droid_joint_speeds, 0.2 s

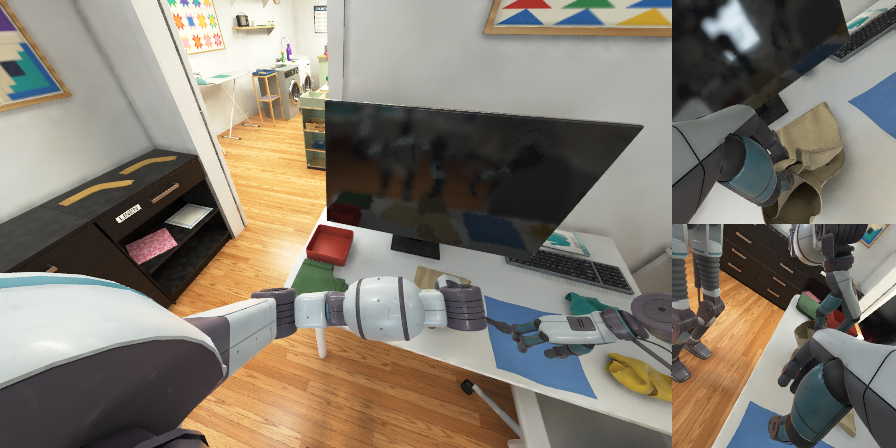R joints 56 67 -70 95 112 -64 -83, 528 -365 419, 0 0 -100, -11 99 0, 43, tips 21 26 153, 30 90 155, 6 90 154. L joints 40 14 -65 108 -1 -96 70, 555 -117 409, 5 1 -100, -99 -10 -5, 0, tips 24 -53 151, 30 -73 155, 6 -70 153. Torso joints 569. Base. Head 25 43. Camera 100 35 1080, 66 31 -68, 43 -90 0

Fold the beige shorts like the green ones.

[0.00, -0.02, 0.01, -0.05, 0.01, -0.02, -0.02, 0.64, 0.000, 0.000, 0.000, 0.000, 0.000, 0.000, 0.000, 0.000, 0.000, 0.02, -0.03, 0.01, -0.06, 0.01, 0.02, -0.01, 1.00, 0.000, 0.000, 0.000, 0.000, 0.000, 0.000, 0.000, 0.000, 0.000, 0.000, -0.020, 0.007, 0.01, 0.00, 0.00]
